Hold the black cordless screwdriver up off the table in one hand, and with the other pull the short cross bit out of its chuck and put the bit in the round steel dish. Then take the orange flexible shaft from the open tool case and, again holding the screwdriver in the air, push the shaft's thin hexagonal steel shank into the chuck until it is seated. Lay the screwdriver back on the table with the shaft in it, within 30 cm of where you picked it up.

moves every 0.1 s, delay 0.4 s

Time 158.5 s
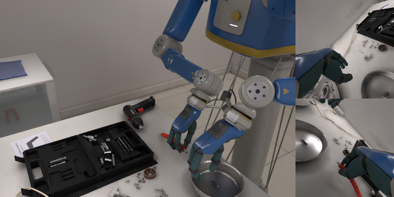C529 R530646424500600500417500444009t516536624i522561625m504560625e523593518 L536621375500600500587500549030t515475624i521431625m504431625e639558374

R501501501
hold
hold
hold
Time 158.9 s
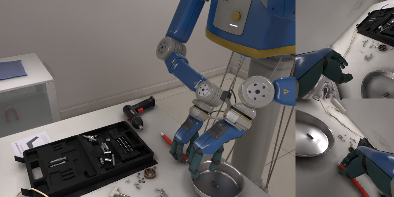C529 R531653423500600500417500444009t516536624i522561625m504560625e525594517 L536621375500600500587500549030t515475624i521431625m504431625e639558374

Rt501512496i499492497m501494498
Rt500504499i500497499m500498499
Rt500499500i500501500m500501500
Rt500497500i500503500m500503500
Rt500495500i500505500m500505500
Rt500491500i500508500m500508500
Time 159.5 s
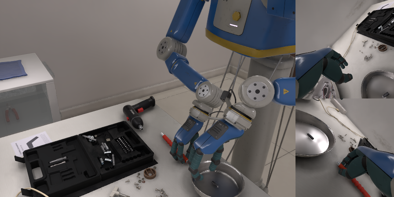C529 R531653423500600500417500444009t515536624i521561625m504560625e525594517 L536621375500600500587500549030t515475624i521431625m504431625e639558374

Rt500489500i500509500m500508500
Rt500489501i500508501m500507501
Rt500492501
Rt500497501i500501501m500501501
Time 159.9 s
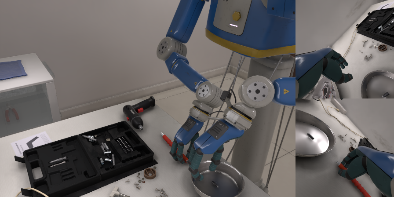C529 R531653423500600500417500444016t515533624i521564625m504564625e525594517 L536621375500600500587500549030t515475624i521431625m504431625e639558374

R499501501t500509499i500497500m500498500
Rt501520495i499490497m501494498
Rt502529491i499483495m501491497
Rt502518494i499488497
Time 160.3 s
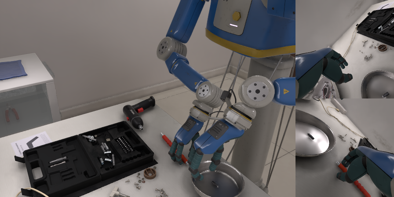C529 R531653423500600500417500444034t515522624i521571625m504570625e525594517 L536621375500600500587500549030t515475624i521431625m504431625e639558374

R500498502t499486504i500505502m500504502
R500495502t499482504i501506502m499506502 L501498502
R499490503t500482503i501507502m499505502
R495480507t500494501i501503501m500501501
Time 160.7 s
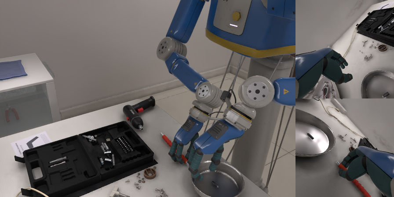C529 R531653423500600500417500444010t516539621i521564623m505564623e525594517 L536621375500600500587500549030t515475624i521431625m504431625e639558374

R490473513t500496500i500505500m500504500e484495511
R483470522t500487500i500515500m500516500e478494520 L499499505
R476471529e476493527 L498501511
R471473535e476492534 L494505523
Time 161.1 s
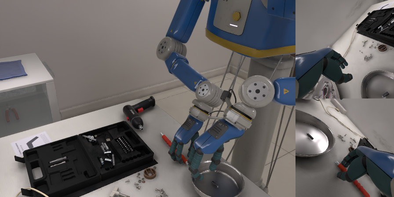C529 R531651424500600500417500444033t515522625i521570626m504569626e524594518 L536621375500600500587500549030t515475624i521431625m504431625e639558374

R469476537e477490536 L492508533
R469479539500501500500e480490538 L489511543
R469484540500502500500e483489539 L488512549
R470491541500503500500e487489541 L486513552
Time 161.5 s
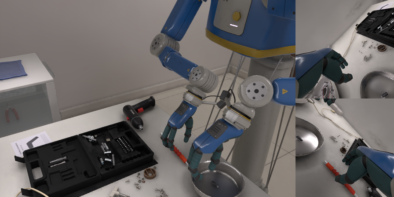C529 R523640433500600500417500444058t515510625i522583626m504583626e515591529 L535621377500600500587500549030t515475624i521431625m504431625e638561375

R469498542500505500500e491489541 L487513552
R470503543500506500500e495489542 L487514551
R471504544501506500500e498487542 L487513551
R470504544500506500500e499485541 L487513551
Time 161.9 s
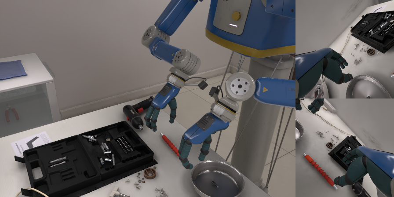C529 R510632448500600500416500445062t515508625i522585626m504585626e507587546 L530626394500600500587500549030t515475624i521431625m504431625e631576382

R470505544500506500500e500484540 L488514552
R471506542500506500500e501484537 L487514551
R474504539500506500500e502483532 L487513551
R481503530500505500500 L488513548
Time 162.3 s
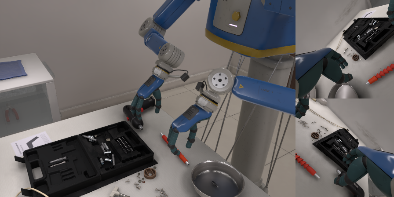C529 R498634465501600500412501452062t515508625i522585626m504585626e506582563 L525632415500600500587500549030t515475624i521431625m504431625e622589393

R488501520 L489512544e478514528
R495501509 L492509534e483509521
L495505522e488506514
L499502510
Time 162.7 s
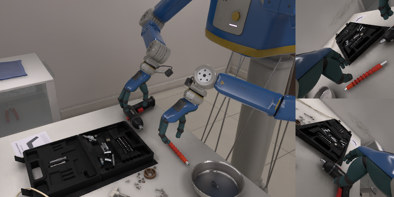C529 R486636481501600500409501459062t515508625i522585626m504585626e507575576 L519638435500600500587500549030t515475624i521431625m504431625e612598406

R501498499
L501499500
hold
hold
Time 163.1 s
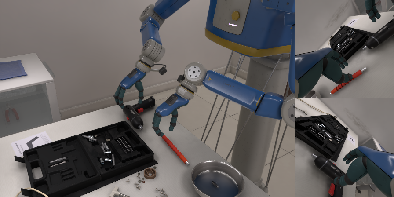C529 R484637485501600500408501460062t515508625i522585626m504585626e507574578 L516642448500600500587500549030t515475624i521431625m504431625e607601413

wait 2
R501499499 L501499499
R501500498
L501499499
hold
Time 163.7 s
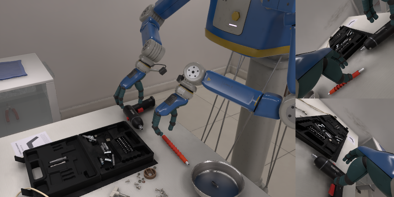C529 R484637485501600500408501460062t515508625i522585626m504585626e507574578 L516642448500600500587500549030t515475624i521431625m504431625e607601413

hold
hold
R502503501 L502503501500501500500t501496500i500501500m500501500
R502508501 L502508503500502500500t501489498i500505499m500503499
R503516501 L503515505500504500500t501496500i500502500m500501500
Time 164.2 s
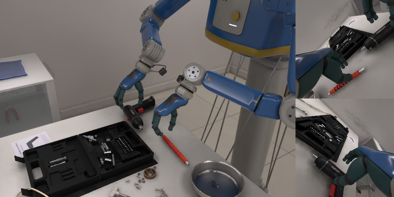C529 R484637484501600500408501460062t515508625i522585626m504585626e507574578 L516642448500600500587500549030t515475624i521431625m504431625e607601413

R503521500 L503518507500505500500t500503500m500501500
R503523500 L502519505500504500500
R502520500t500504500i500496500m500495500 L501515503t500498500i500503500m500504500
R501515501 L501511502t500497500m500504500
R501509500i500496500m500494500e501502497 L501506501i500504500m500505500
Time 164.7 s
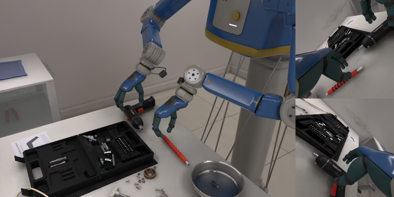C529 R484642485501600500408501460062t515508625i522585626m504585626e509577577 L516647449500600500589500545021t516469624i521433625m504433625e608601413

R501504500t500504500i500495500m500494500e499500497 Lt500497500i500503500m500505500
Ri500495500m500494500 Li501503500m500505500
Rt500503500i500494500m500494500 Li501504500m500505500
Rt500504499i500494499m500500499 Lt500496500m500505500
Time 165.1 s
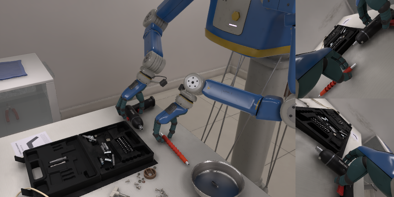C529 R485650485501600500408501460055t515511625i522581626m504581626e511579576 L517653450500600500590500543019t515470624i521436625m504436625e609601414

Rt500504499i500493499 Lt500501500i500504500m500499500
Rt500505500i500494500 Li500504500
Rt500504500i500498500m500498500 Li500504500
Rt501514498i499492498m500494499 Lt501490498i499504499m500504499
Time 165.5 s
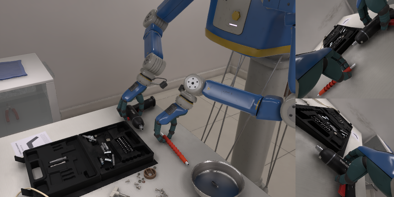C529 R485650485501600500408501460045t515515625i521575626m504574626e511579576 L517653451500600500590500543014t515469624i522440625m504441625e609601414

Rt502524494i499486496m500491498 L502501500500501500500t502480494i499509496m500508497
Rt502526494i499484496m500492498 Lt503473490i499514493m500510496
Rt502527493i499482495m501491498 Li499515493
hold
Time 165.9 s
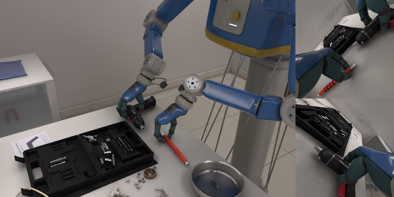C529 R485650485501600500408501460042t515517625i522572626m504575625e511579576 L516653450500600500590500543014t515470624i522443626m504440625e609601414

hold
Rm500491498 Lm501509496
hold
hold
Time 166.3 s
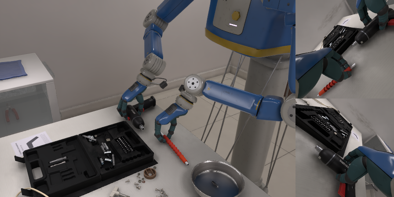C529 R485650485501600500408501460038t515519624i521572625m504573625e511579576 L517653451500600500591500542009t515467624i522443625m504442625e609601413

R500492502 L502496498
R499485506500501501500 L502490496
R497474510 L502480493e499497491
R498466512499500503500 L501473491
R498465509498500507500 L497469489500501501500
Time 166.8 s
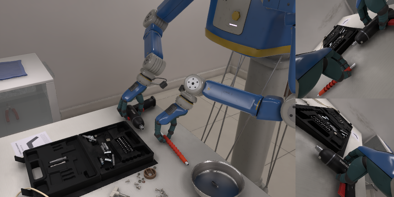C529 R485650485501600500408501460038t515519624i521572625m504572625e511579576 L517653450500600500591500542009t515467624i522443625m504442625e609601413

R501471504497501511500 L492469489500502501500
R502478499495502514500e508503505 L486470490500503500500
R502481495494502517500e510508502 L482471490499503500500
R502483493494502518500e512511499 L481472490499503501500
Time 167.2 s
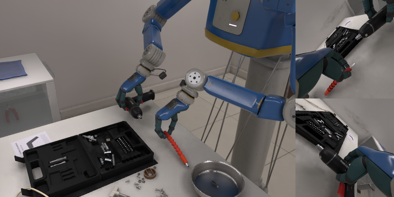C529 R483639489496600498408495461038t515519624i521572625m504572625e510574582 L516644447500600500591500542009t515467624i522443625m504442625e609600409

R503483493494502518500e513512498 L482472490500503501500
R503483493494502518500 L482472490500504501500
R504484493494502517500 L482472491499504501500
R503484493494502518500 L481472490499503501500
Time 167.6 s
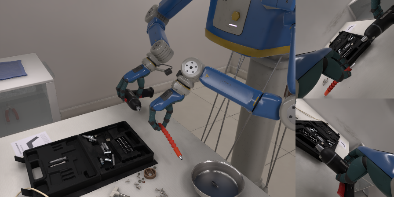C529 R482631488474596491411472465038t515519624i521572625m504572625e514577584 L509633443499600499592501538009t515467624i522443625m504442625e602598406

R502484493494502518500 L481472490500503501500e477491490
R502484494494502518500 L482473491500504501500
R502483493493502518500 L483473492500504501500
R503484493494502518500e504509490 L486479497
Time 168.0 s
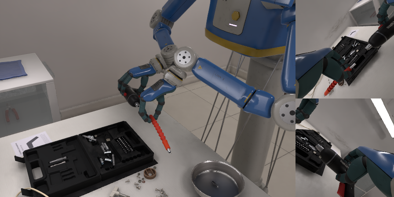C529 R482625485451586484420448471038t516519624i521572625m504572625e520582582 L502622439498600499594502534009t515467624i522443625m504442625e593596402

R503485493494502518500 L489484502500501501500
R502485493494501517500 L492491509499501501500
R501486494495501516500 L495495512
R502489495496501512500 L498498511
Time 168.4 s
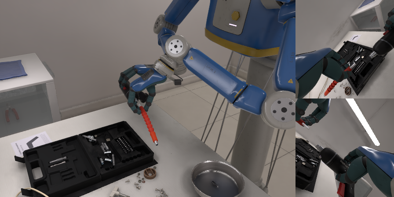C529 R482618482431569479435427479038t516518624i521571625m504572625e523586579 L494612436497600499596503529009t515467624i522443625m504442625e585593399

R502492497497501508500t500527493i500483496 L500499507
L501499503t502476491m500510496
hold
hold
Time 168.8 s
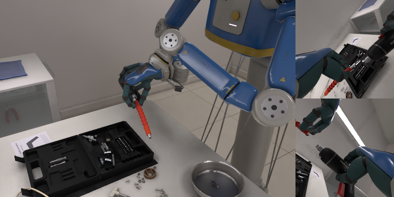C529 R482613479417551475451414485038t516518624i521571625m504572625e524589575 L491610440496600499596504528009t515467624i522443625m504442625e581593402

L501499501500500499500
L502499502500499497500
L502500504500499495500
L503500505499498494500
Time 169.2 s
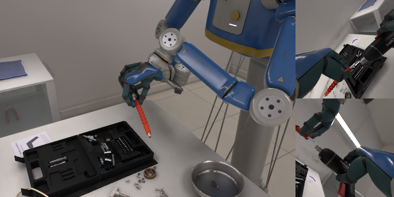C529 R482612479416548475454412487038t515518624i521571625m504572625e525589575 L491610441496600498596504528009t515467624i522443625m504443626e580593402

L503501506499498493500
L503501505499498493500
L503500504499499495500
L503499503499499497500
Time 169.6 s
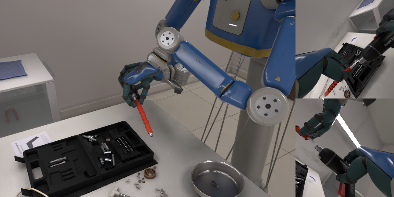C529 R482612479416548475454412487038t515518624i521571625m504572625e525589575 L492611442502600498595498530009t515467624i522443625m504443626e577593404

hold
L502499501500500499500
hold
L501498500
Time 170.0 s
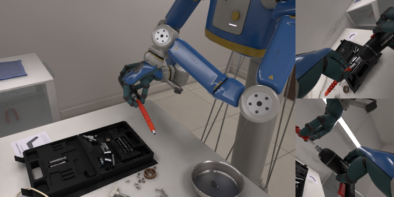C529 R481612479416548475454412487038t515518624i521571625m504572625e525589575 L493611444510599497594492532009t515467624i522443625m504443626e574592406

Lt501476491m501510495
hold
L501498500499501501500
L500498501494504503500
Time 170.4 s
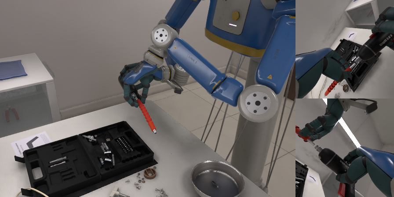C529 R481612479416548475454412487038t515518624i521571625m504572625e525589575 L493612444511599497594491532009t515467624i522443625m504443626e573592406

L500497502489507504500
L499496504486509505500
L499495504486509505500
L499496504489507504500
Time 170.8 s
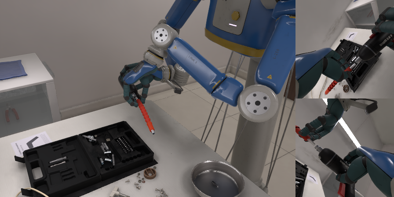C529 R481612479416548475454412487038t515518624i521571625m504572625e525589575 L493611444509599494595493530009t515467624i522443625m505443626e573592406

L500497503493504503500
L500497503497502501500
L500496502
L499495501
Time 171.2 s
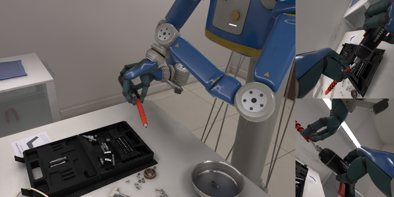C529 R481612479416548475454412487038t515518624i521571625m504572625e525589575 L491610445501597476598504519009t515467624i522443625m505443626e571590404

L499495500t503476491m500511494
Rt502527493m500491497 L500496500502499501500
L501497499505497502500
L503500499509495503500e510504498
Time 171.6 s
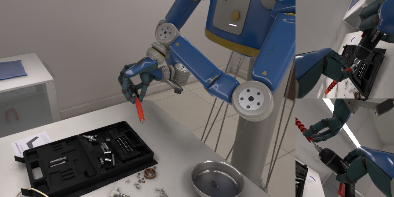C529 R481612479416548475454412487038t515518624i521571625m504572625e525589575 L491609445500596473598505517009t515467624i522443625m505443626e569589404

L504502498512493504500
L505503498513492505500
L505503498513493505500
L504503499511494504500
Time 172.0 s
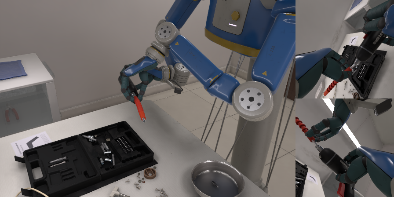C529 R481612479416548475454412487038t516518624i521571625m504572625e525589575 L490609445499598479598506521009t515467624i522443625m505443625e571590404

L503502499507496502500
L502500501501499500500
L501499502496502499500
L500498502495503499500
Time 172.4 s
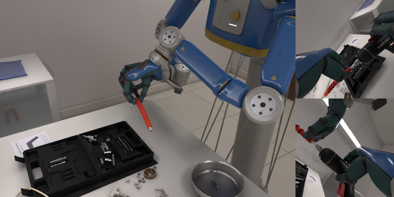C529 R482612479416548475454412487038t516518624i521571625m504572625e525589575 L492611445494600496595507532009t515467624i522443625m505443625e579593404

hold
hold
L502499500
hold
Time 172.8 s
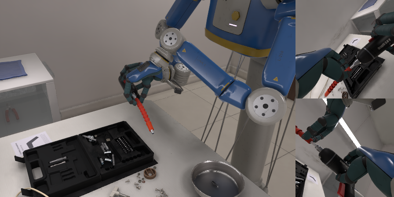C529 R481612479416548475454412487038t515518624i521571625m504572625e525589575 L492611446495600495595507531009t515467624i522443625m505443625e578593405

hold
L500498501500500499500
L499498502500501497500
L499499504501502496500
L499499505501502496500
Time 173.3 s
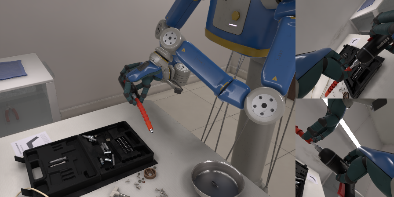C529 R482612479416548475454412487038t515518624i521571625m504572625e525589575 L492611446495600494595507530009t515467624i522443625m505443625e578593405

L498499506
L498498506500501499500
L499498507
L500498508
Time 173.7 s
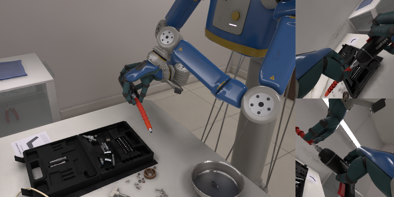C529 R481612479416548475454412487038t515518624i521571625m504572625e525589575 L491612447499600495596502529009t515467624i522443625m505443625e575593406

L500498508
hold
hold
hold
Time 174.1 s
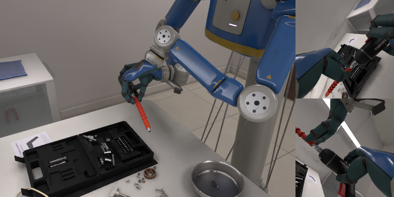C529 R481612479416548476454412487038t514518624i521571625m503572625e525589575 L490612449501600495596501528009t515467624i521443625m504443625e574593407

hold
L501497503
L502497501
L502497499
L503497497
L503498497
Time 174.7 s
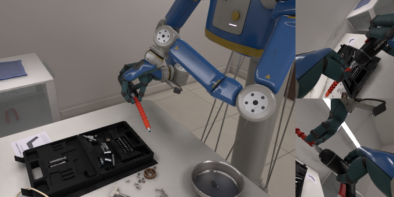C529 R481612480415548476454412487038t513518624i521571625m503572625e525589575 L490612449501600495596501528009t514467624i521443625m504443625e573593407

L503498497
L502498498
hold
L501499499
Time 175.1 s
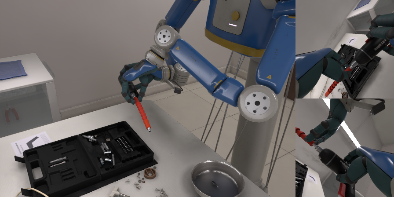C529 R481612479416548475454412487038t514518624i521571625m504572625e525589575 L491612448500600495596501528009t515467624i521443625m505443625e574593406

hold
hold
hold
L502498499
hold
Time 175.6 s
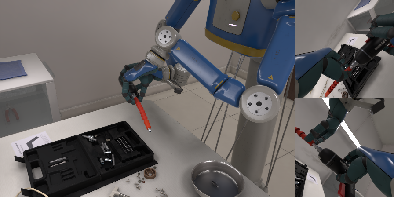C529 R482612479416548475454412487038t515518624i521571625m504572625e525589575 L491612447500600495596501528009t516467624i521443625m505443625e575593406

L502498498i499513495
hold
L502499499
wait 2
Lt500488496i499507497m500506497
Lt499500500i500501500m500501500
Lt500502500i500498500m500498500
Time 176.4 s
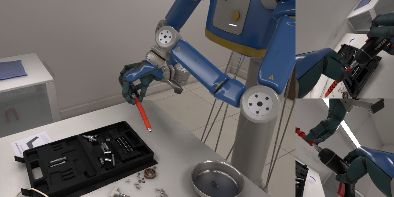C529 R482612479416548475454412487038t515518624i521571625m504572625e525589574 L491612447500600495596501528009t516467624i522443625m505443625e575593406

Lt500504500i500496500m500496500
Lt500509500i500489500m500488500
Lt499510500i500488500m500487500
Lt499505500m500491500
Li499496500
hold
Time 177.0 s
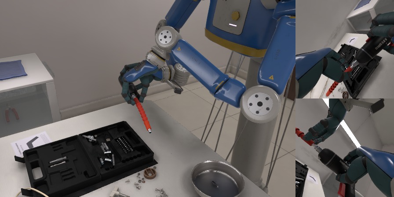C529 R481612479416548475454412487038t514518624i521571625m504572625e525589575 L491612447500600495596501528020t516473624i522437625m505437625e575593406

Rt504528493
hold
hold
L501499501
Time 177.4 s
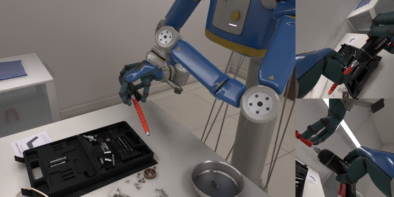C529 R481612479416548475454412487038t514518624i521571625m504572625e525589575 L491612447500600495596501528034t515478624i521429625m504429625e575593406

hold
L501498501
hold
hold
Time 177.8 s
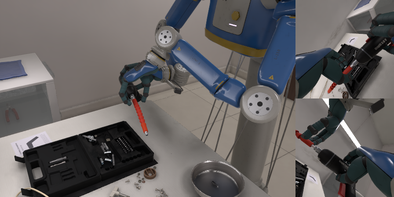C529 R481612479416548475454412487038t515518624i521571625m504572625e525589575 L491612447500600495596501528034t515478624i521429625m504428625e575593406

L501499500
L501495501
L501488501
L502478498
R501498500500500499500 L504470491e490492492
R501500500501499497500 L507467480
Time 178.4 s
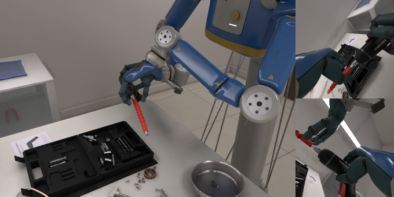C529 R481612479416548475454412487038t515518624i521571625m504572625e525589575 L491612447500600495596501528034t515478624i521429625m504428625e575593406

R501503501503498493500 L511471466
R501506502505498489500 L515478456
R502509503506497485500 L517482450
R502511504507496483500e492489510 L516483449
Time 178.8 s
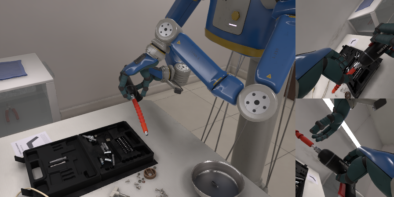C529 R481612479416549475453413487038t515518624i521571625m504572625e524589575 L491603445500600495596501528034t515478624i521429625m504428625e572590403

R501512504507496482500e489488509 L515483451
R499511504507496482500 L512486459
R499512504507496481500 L510489470
R500512504507496481500 L506493483
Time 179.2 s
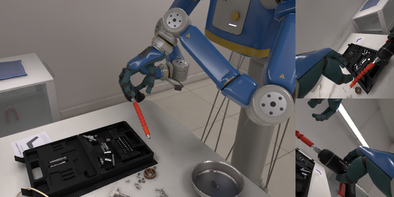C529 R482617480427564476440423479038t515518624i521571625m504572625e523586579 L497594427500600496596501528034t515478624i521429625m504428625e580587393

R500512504508496481500 L503496493
R499512504507496482500e483486501
R498512504507497482500e482485500
R498513504507497482500e482485498
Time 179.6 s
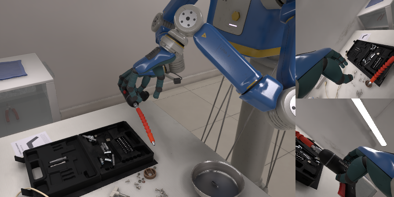C529 R482623481447582480424443468038t515518624i521571625m504572625e519582582 L501589412500600496596501528034t515478624i521429625m504428625e587584386

R499513503508496481500
R500514503507496482500
R499515503507496483500
R500519503506497486500
